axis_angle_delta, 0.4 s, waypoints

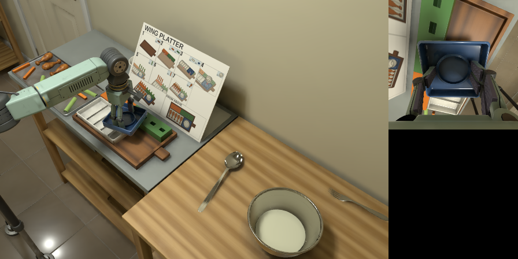R 566 -440 89, 1 1 -100, -95 -31 -1, 73. Base. Camera 28 -1244 1035, 51 45 -74, 66 -75 0

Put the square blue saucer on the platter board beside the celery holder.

position: -2.3 -7.7 -0.3; rotation: -0.03 0.03 -1.00 16.5; gripper: 6.5
base: 0.0 0.0 0.0
